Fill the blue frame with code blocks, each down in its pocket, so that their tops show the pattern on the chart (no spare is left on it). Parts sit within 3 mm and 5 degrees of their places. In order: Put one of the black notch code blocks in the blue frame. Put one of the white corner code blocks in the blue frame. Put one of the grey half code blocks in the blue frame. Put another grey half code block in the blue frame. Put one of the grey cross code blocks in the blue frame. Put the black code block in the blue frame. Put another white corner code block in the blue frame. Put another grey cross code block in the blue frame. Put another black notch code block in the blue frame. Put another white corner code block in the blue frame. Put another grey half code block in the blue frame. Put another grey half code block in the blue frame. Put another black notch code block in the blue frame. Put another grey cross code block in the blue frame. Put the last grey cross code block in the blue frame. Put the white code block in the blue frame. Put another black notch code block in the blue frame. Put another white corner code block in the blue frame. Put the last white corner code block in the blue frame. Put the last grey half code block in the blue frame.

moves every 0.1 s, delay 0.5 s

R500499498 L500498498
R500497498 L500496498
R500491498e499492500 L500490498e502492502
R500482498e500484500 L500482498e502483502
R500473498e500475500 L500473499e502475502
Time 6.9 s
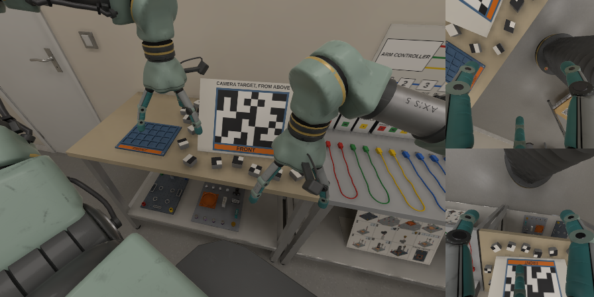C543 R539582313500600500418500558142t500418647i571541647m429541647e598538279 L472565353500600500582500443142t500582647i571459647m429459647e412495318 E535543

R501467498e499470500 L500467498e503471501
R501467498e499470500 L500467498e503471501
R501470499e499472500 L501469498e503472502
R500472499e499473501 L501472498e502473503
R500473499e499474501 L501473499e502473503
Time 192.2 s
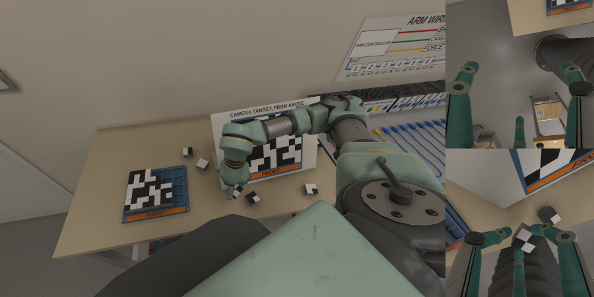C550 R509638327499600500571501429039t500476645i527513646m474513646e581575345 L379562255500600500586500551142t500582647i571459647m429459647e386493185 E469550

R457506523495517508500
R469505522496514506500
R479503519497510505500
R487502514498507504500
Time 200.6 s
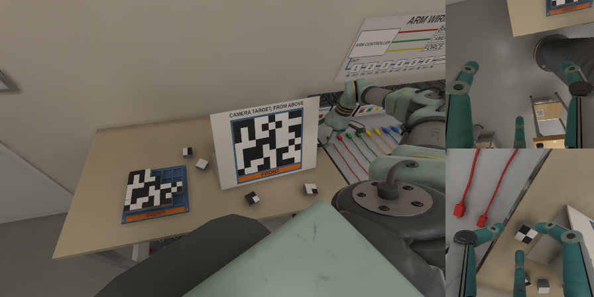C550 R617646390498600500402498480060t500462647i533519646m467519646e615560324 L379562255500600500586500551142t500582647i571459647m429459647e385493185 E469550

hold
hold
hold
R500499498
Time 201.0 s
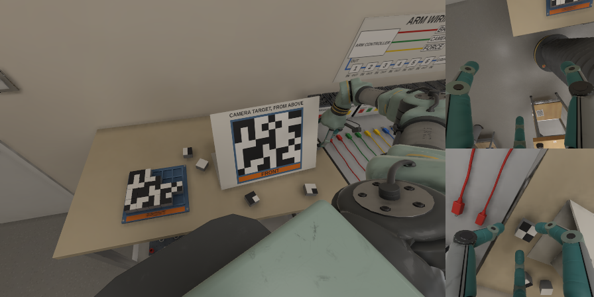C550 R615647392500600500402500481060t500462647i533519646m467519646e613562327 L379562255500600500586500551142t500582647i571459647m429459647e385493185 E469550

R500500498
R499505498
R498511498500501500500
R499515498
R500517498t500502500i498499500m502499500
R500514498t500504499i496498499m504498499
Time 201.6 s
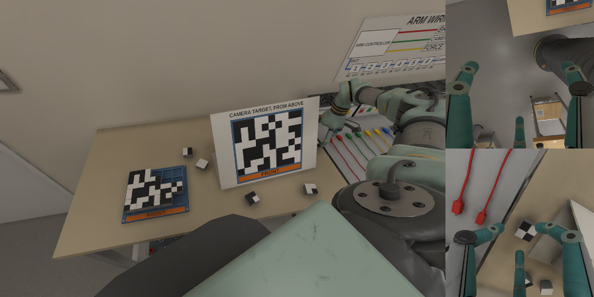C550 R615647392500600500402500481060t500462647i533519646m467519646e613562327 L379562255500600500586500551142t500582647i571459647m429459647e385493185 E469550

R499511498t500503500i497499500m503499500
R500506498t500502500i498499500m502499500
R499503499t500503499i496498499m504498499
R499500499t500504500i497498500m503498500
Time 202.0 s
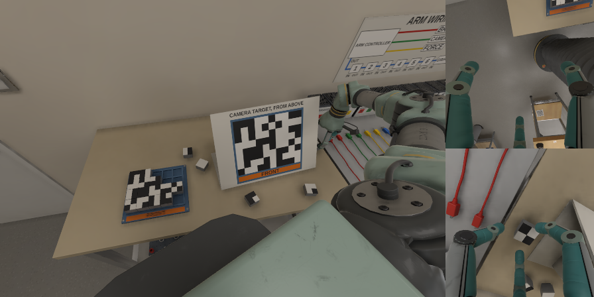C550 R615651392500600500402500482060t500462647i533519646m467519646e612564327 L379562255500600500586500551142t500582647i571459647m429459647e385493185 E469550

R498499499i497498501m503498501
R498498498t500503501i497499501m503498501
Rt500504500i497498500m504498500
R499495498t500501500i498499499m502499499
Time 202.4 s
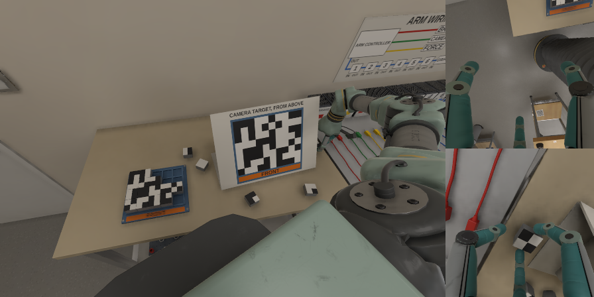C550 R615656391500600500402500482054t500465646i530517646m470518646e610566328 L379562255500600500586500551142t500582647i571459647m429459647e385493185 E469550

R499492498t500502499i495497498m505497498
R499483499t500502499
R499474499t500503499i493497498m507497498
R500468499
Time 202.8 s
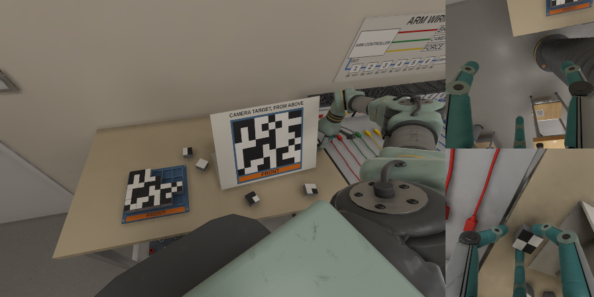C550 R615656392500600500402500482046t500469646i527516647m473515647e610567328 L379562255500600500586500551142t500582647i571459647m429459647e385493185 E469550

R500468498
R500477498t500501500
R499487498i494499499
hold
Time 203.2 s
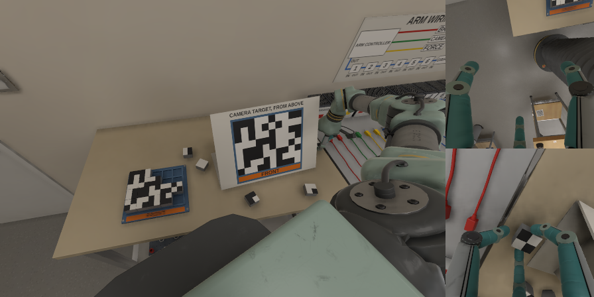C550 R614654391500600500402500482042t500472646i526514646m474513646e611565328 L379562255500600500586500551142t500582647i571459647m429459647e385493185 E469550

hold
hold
hold
hold
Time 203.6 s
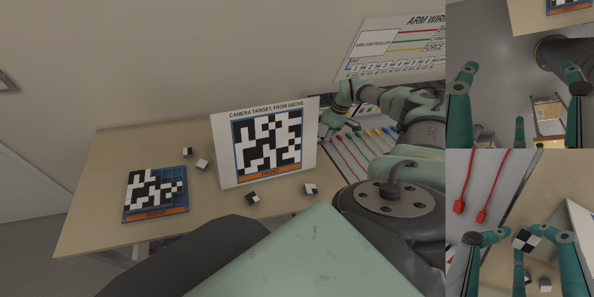C550 R614645392500600500402500482040t500474645i526513646m474513646e614560326 L379562255500600500586500551142t500582647i571459647m429459647e385493185 E469550

R499498498
R498497498
hold
hold
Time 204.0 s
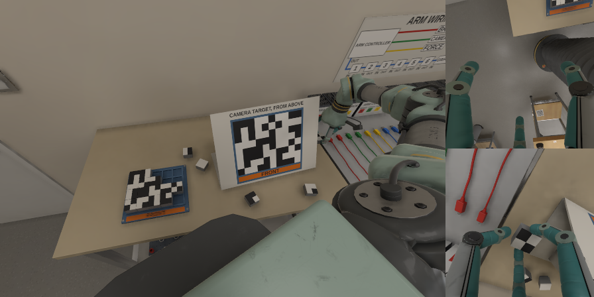C550 R614644392500600500402500482040t500475645i526513646m474512646e614560325 L379562255500600500586500551142t500582647i571459647m429459647e385493185 E469550

hold
R503497494499499502500
R506495489498498505500
R510491480496497509500
R511488472494496513500
R508485465493495515500
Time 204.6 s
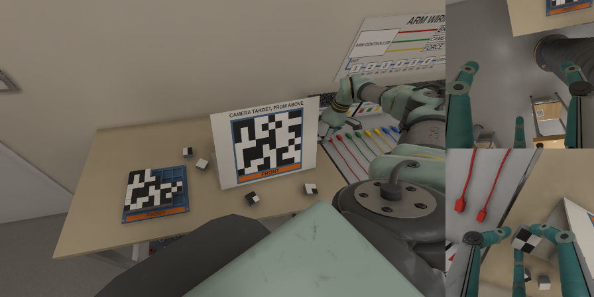C550 R614644391500600500402500482040t500475645i526513646m474512646e614560325 L379562255500600500586500551142t500582647i571459647m429459647e385493185 E469550

R503485462494494516500
R494485460495493516500
R487485460496493515500
R476485459497493514500
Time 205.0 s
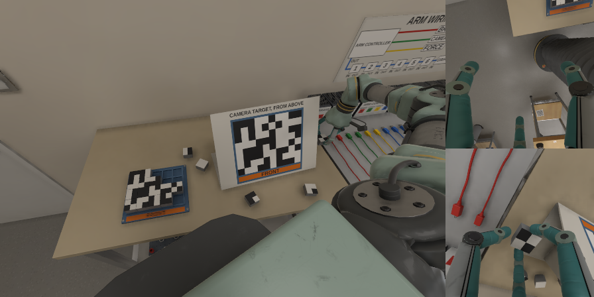C550 R616642387493600497402493480039t500475645i526513646m474512646e616559324 L379562255500600500586500551142t500582647i571459647m429459647e385493185 E469550

R468485458499492512500
R456485456501491511500e518477470
R446484455503490510500e515477471
R438485456505490509500e513482473
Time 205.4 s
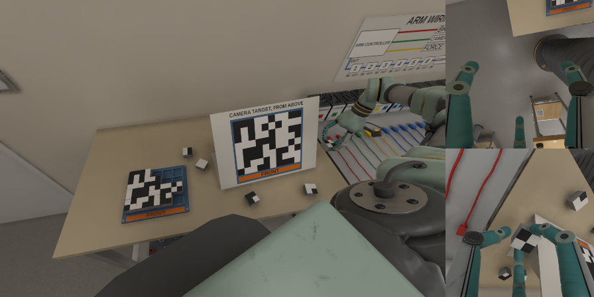C550 R616638375475596489407473474039t500475645i526513646m474512646e621554318 L379562255500600500586500551142t500582647i571459647m429459647e385493185 E469550

R434486458506490507500
R431488462507490505500
R429489466507489504500
R427491470508489503500
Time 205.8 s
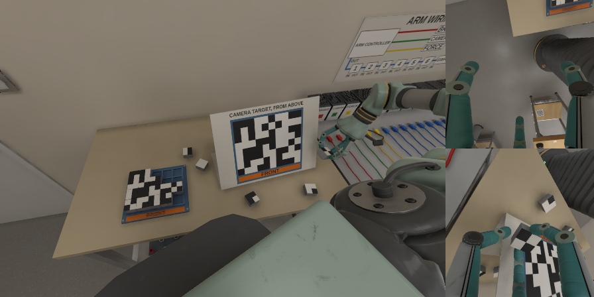C550 R604633360463592485415461465039t500475645i526513646m474512646e627545309 L379562255500600500586500551142t500582647i571459647m429459647e385493185 E469550

R426492473509488502500
R424493476510488501500
R424494479510487500500
R423496482510487500500
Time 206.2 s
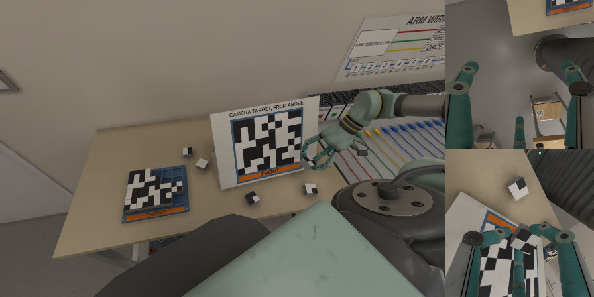C550 R580629347458590487423458452039t500475645i526513646m474512646e631539301 L379562255500600500586500551142t500582647i571459647m429459647e385493186 E469550

R423497485510487499500
R422499489510486499500e455548556
R422500493510485498500
R422502497510484498500
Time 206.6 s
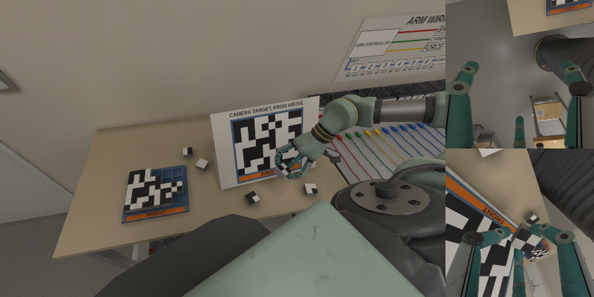C550 R554627338459591491432463437039t500475645i526513646m474512646e629541304 L379562255500600500586500551142t500582647i571459647m429459647e385493186 E469550

R422503499510484497500
R424505502509484497500
R427506504508484497500
R431507508508484498500e422514531
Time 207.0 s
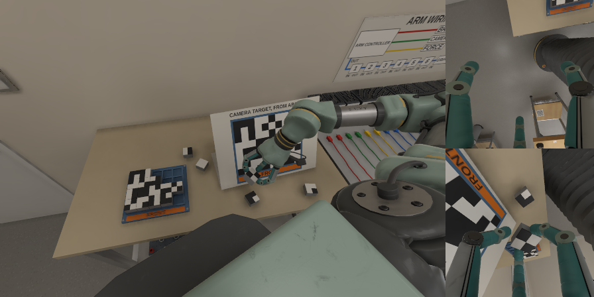C550 R527626334461592495443472423039t500475645i526513646m474512646e620554320 L379562255500600500586500551142t500582647i571459647m429459647e385493186 E469550

R434508510507483498500
R434510515507483498500
R434512518506482498500
R437513520505482499500
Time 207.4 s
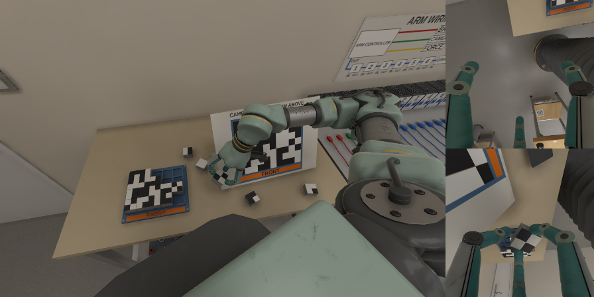C550 R501628334466594498459483411039t500475645i526513646m474512646e595569340 L379562255500600500586500551142t500582647i571459647m429459647e386493185 E469550

R442512521504483499500
R445513523504483500500
R448513524504484500500
R454513524503485500500
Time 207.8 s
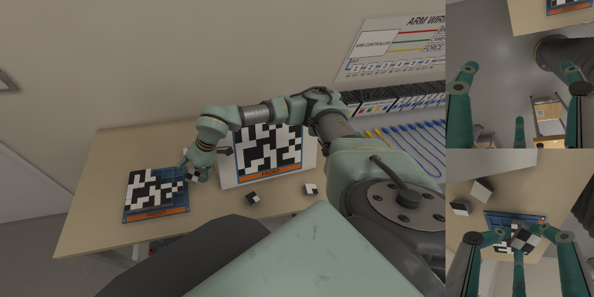C550 R477632339469595499478491403039t500475645i526513646m474512646e568573349 L379562255500600500586500551142t500582647i571459647m429459647e386493185 E469550

R461511522502487501500
R470509518502489501500
R478507514502492501500
R486504510501494501500
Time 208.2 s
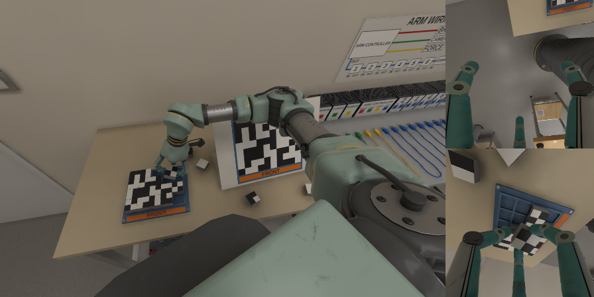C550 R456637347471596497499496400039t500475645i526513646m474512646e546574351 L379563255500600500586500551142t500582647i571459647m429459647e386493185 E469550

R492502507
R496501503500498501500
R498500501
hold
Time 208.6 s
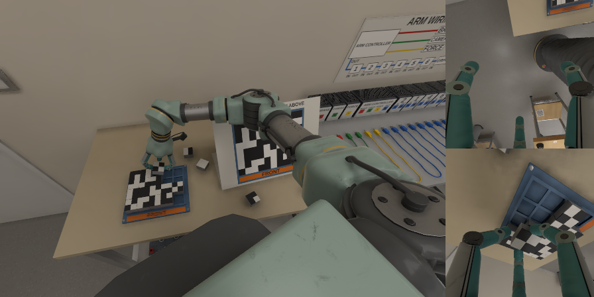C550 R443642354472596494515498401039t500475645i526513646m474512646e530575349 L379563255500600500586500551142t500582647i571459647m429459647e386493185 E469550

hold
hold
hold
hold
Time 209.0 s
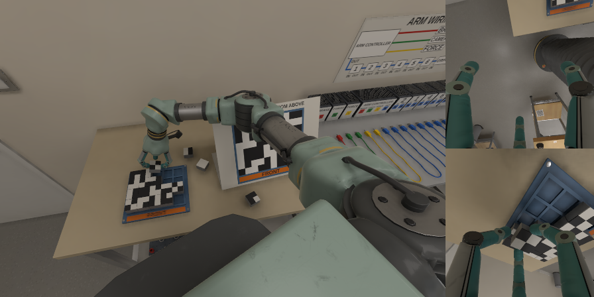C550 R439643357471596493519499402039t500475645i526513646m474512646e525575348 L379563255500600500586500551142t500582647i571459647m429459647e386493185 E469550

R503498500
R504499501
hold
R503499500
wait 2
R502499499
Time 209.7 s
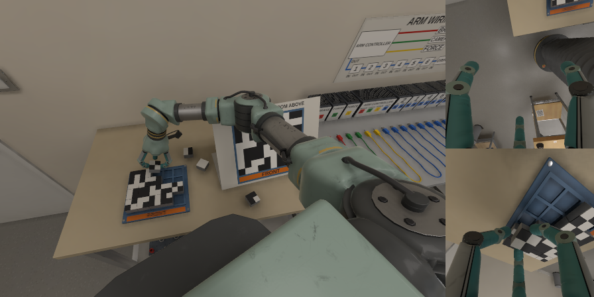C550 R439643357471596493519499402039t500475645i526513646m474512646e525576348 L379563255500600500586500551142t500582647i571459647m429459647e386493185 E469550

R501504499500500499500
R501510499
R500515499
R501516499
R500515498
R501512497
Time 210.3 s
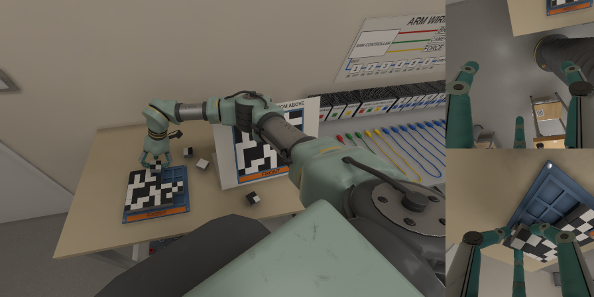C550 R440643357471596493519499402039t500475645i526513646m474512646e525576348 L379563255500600500586500551142t500582647i571459647m429459647e386493185 E469550

R500507498
R501504499
R501502499
R502503499
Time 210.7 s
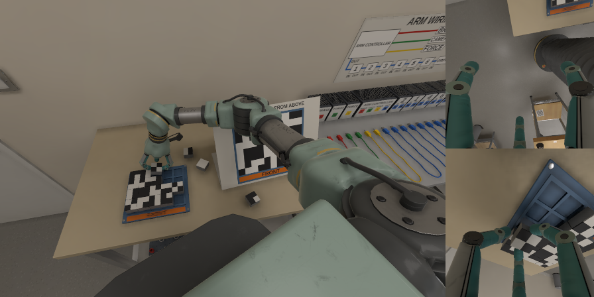C550 R439648357472596493519499402039t500475645i526513646m474512646e524578347 L379563255500600500586500551142t500582647i571459647m429459647e386493185 E469550

R502502500
R503501500m506499499
R502499501t500498500i496500499m504500499
Rt500495501i500502500m500503500
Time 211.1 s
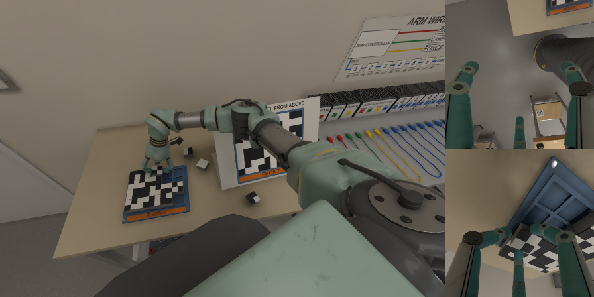C550 R439652357472596493519499402039t500475645i526513646m474512646e523580346 L379563255500600500586500551142t500582647i571459647m429459647e386493185 E469550

Rt500488501i506506500m494506500
Ri507506500m493506500
Ri506505500m493505500
Ri503502500m497502500
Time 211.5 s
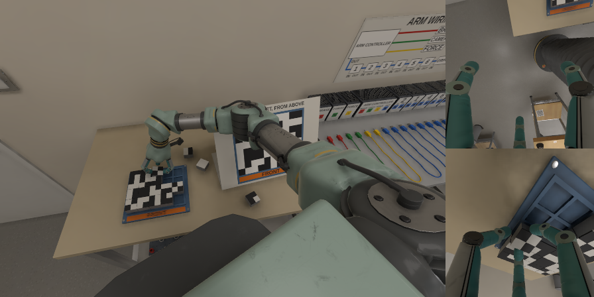C550 R439653357472596493519499402039t500475645i526513646m474512646e523581345 L379563255500600500586500551142t500582647i571459647m429459647e386493185 E469550

Rt500499500
R502499500
hold
hold
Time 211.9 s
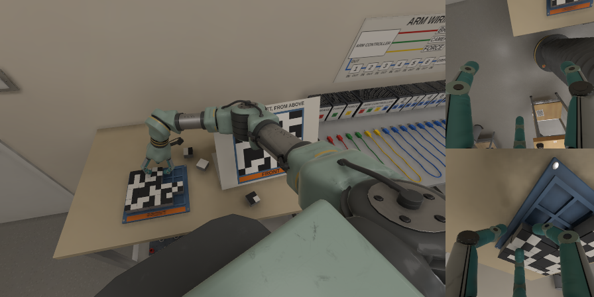C550 R439653357472596493519499402054t500465646i531517647m470517646e523581345 L379563255500600500586500551142t500582647i571459647m429459647e386493185 E469550

Re496495501
Re495488503
R501498499e492479505
Re491476505
Ri499500500e489473505
R502498499499500500500e489475503
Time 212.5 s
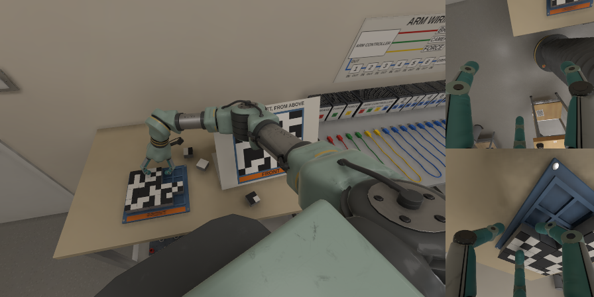C550 R439653357472596493519499402061t500462646i533519647m467519646e523581345 L379563255500600500586500551142t500582647i571459647m429459647e386493185 E469550

Re487476502
Re487477500
Re485477499
R502499500e484479498
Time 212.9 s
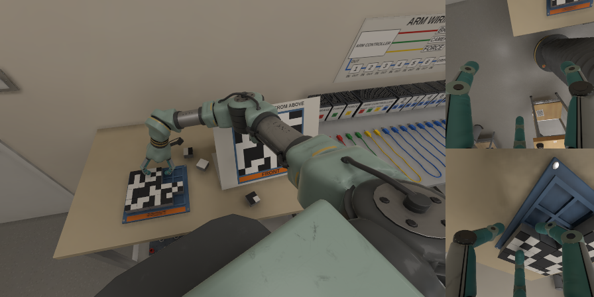C550 R439653357472596493519499402061t500462646i533519647m467519646e522575347 L379563255500600500586500551142t500582647i571459647m429459647e386493185 E469550

Re487483497
hold
hold
hold
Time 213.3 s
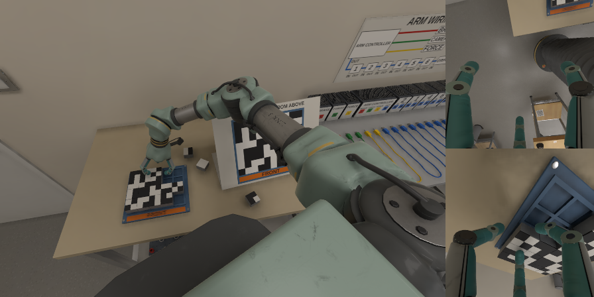C550 R439653357472596493519498402060t500462646i533519647m467519646e518566348 L379563255500600500586500551142t500582647i571459647m429459647e386493185 E469550

hold
R501494499
R501489499
R501484499
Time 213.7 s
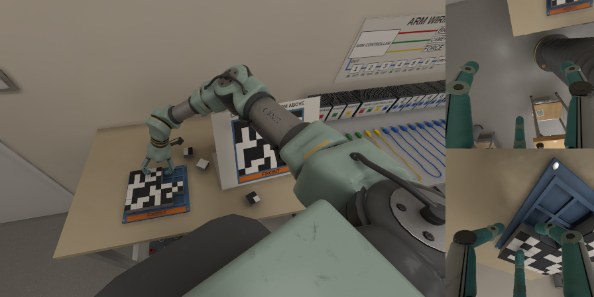C550 R439653357472596493519498402060t500462646i533519647m467519646e515559348 L379563255500600500586500551142t500582647i571459647m429459647e386493185 E469550

R503482499
R507482500501496498500
R513484502502493497500
R520487504503487494500
R527490506503483492500
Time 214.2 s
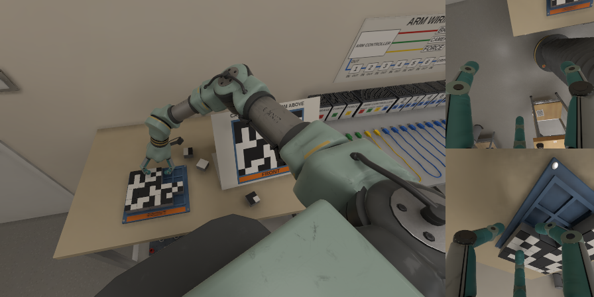C550 R439652357472596493519498402060t500462646i533519647m467519646e514558348 L379563255500600500586500551142t500582647i571459647m429459647e386493185 E469550

R533493508503477489500
R540496509503473488500
R544498511502470486500
R548501511500468485500e505501502 Le499501504
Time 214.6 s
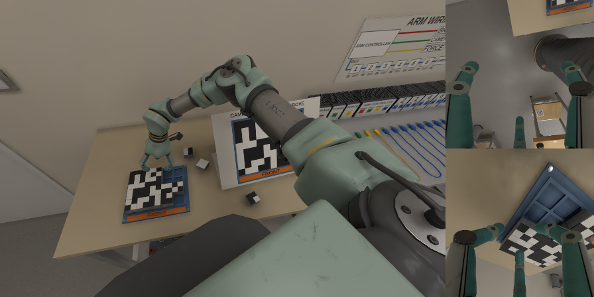C550 R441647357474596493523499403060t500462646i533519647m467519646e516553349 L379563255500600500586500551142t500582647i571459647m429459647e386493185 E469550

R547503511499468485500e504506501
R544506510498470487500e504511502
R537506508497474489500e501509500
R532507507496479490500e499510499
